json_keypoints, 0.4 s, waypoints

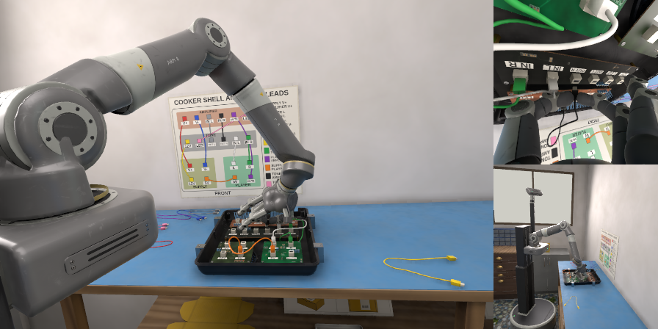R 669 -18 53, 25 54 -80, -64 71 28, 4, tips 0 -16 158, 30 95 177, 0 12 160, -30 94 177. Base. Camera -128 -424 437, 85 50 -19, 49 -87 -8
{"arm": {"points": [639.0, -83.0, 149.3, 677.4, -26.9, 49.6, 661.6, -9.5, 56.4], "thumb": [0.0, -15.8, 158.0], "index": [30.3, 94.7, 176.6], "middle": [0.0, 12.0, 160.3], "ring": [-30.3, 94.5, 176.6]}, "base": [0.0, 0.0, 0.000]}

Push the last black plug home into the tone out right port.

{"arm": {"points": [651.0, -88.9, 145.6, 673.0, -28.0, 44.1, 659.1, -15.2, 50.8], "thumb": [0.0, -8.8, 154.1], "index": [30.3, 94.6, 176.7], "middle": [0.0, 1.0, 154.3], "ring": [-30.3, 93.7, 176.3]}}
